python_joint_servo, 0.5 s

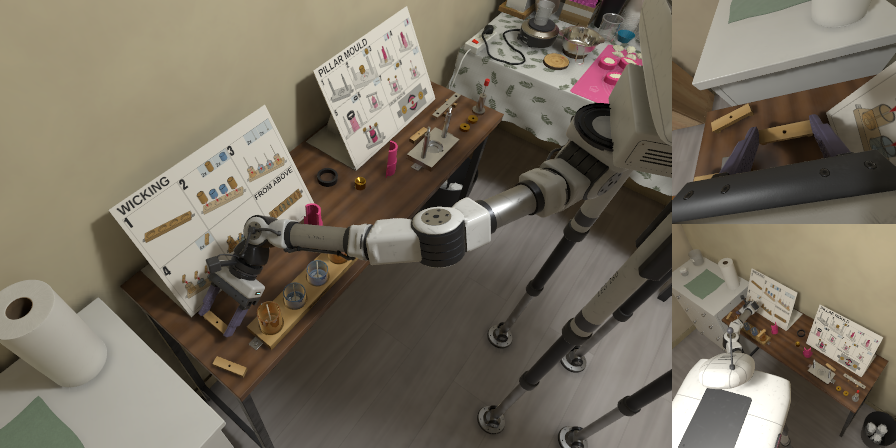R joints -50 90 112 55 129 65 -92, 907 427 32, 28 70 -65, 93 -37 0, 69. Torso joints 630. Base. Camera 528 782 961, 18 -58 -79, -96 -30 0
arm.servo_j([-0.870, 1.577, 1.953, 0.961, 2.255, 1.127, -1.604])
arm.gripper.move(0.069)
torso.move(0.630)
base.move(0.000, 0.000, 0.000)

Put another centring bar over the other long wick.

arm.servo_j([-0.974, 1.727, 1.884, 1.166, 2.183, 1.246, -1.584])
arm.gripper.move(0.059)
